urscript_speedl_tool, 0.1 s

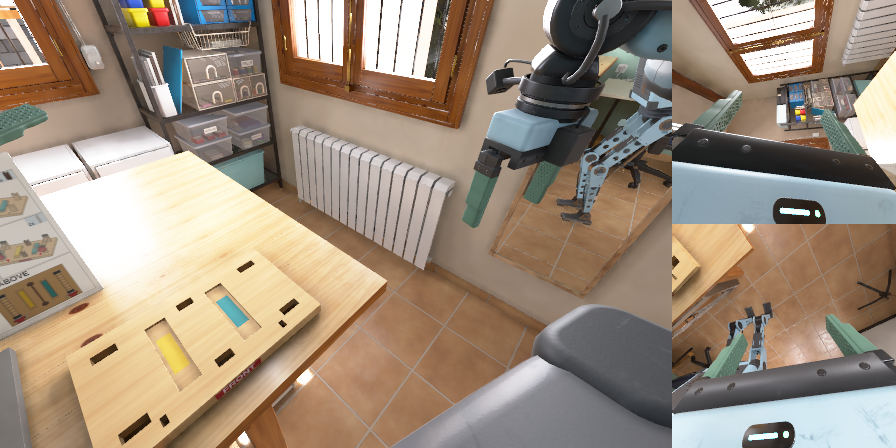R 226 214 311, 0 100 0, 90 0 44, 110. L -293 38 285, 18 -8 98, -37 92 14, 110. Base. Head -26 39. Camera 484, 0 62 78, 100 0 0

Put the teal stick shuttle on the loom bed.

speedl(in_tool([0.000, 0.000, 0.000, 0.00, 0.00, 0.00]), a=5) # right
rq_move(0) # right
speedl(in_tool([-0.227, 0.257, -0.102, -0.80, -0.92, -0.91]), a=5) # left
rq_move(0) # left
set_base([0.000, 0.000, 0.00])
set_head([0.00, 0.00])
